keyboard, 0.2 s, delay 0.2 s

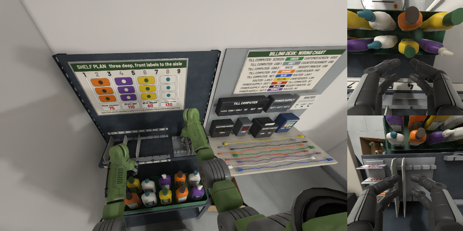R 100 678 499, 0 100 2, -99 0 -11, 20, tips 18 -18 146, 18 18 147, -18 18 147, -18 -18 147. L -280 780 337, -1 100 5, -99 0 -11, 20, tips 19 18 147, 18 -18 147, -18 -17 146, -18 18 146. Base. Camera 1691, 0 65 76, 100 0 0

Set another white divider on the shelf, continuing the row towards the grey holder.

R> d2 f9 x9 thumb 0 2 0 index 0 -3 0 middle 0 -3 0 ring 0 3 0 L> x1
